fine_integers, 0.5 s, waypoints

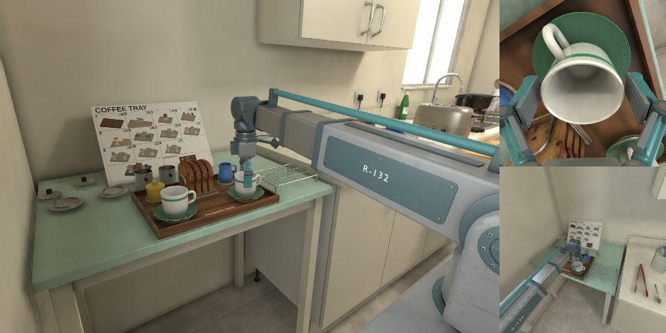R 702 -45 65, -1 -1 -100, -90 45 0, 86. Base. Camera 20 427 398, 77 -55 -33, -58 -82 1
70164,-4457,6531,16500,-26647,25,8572,0,0,0

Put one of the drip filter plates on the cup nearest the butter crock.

73149,-750,13009,16501,-26649,28,8572,-2,-9,0
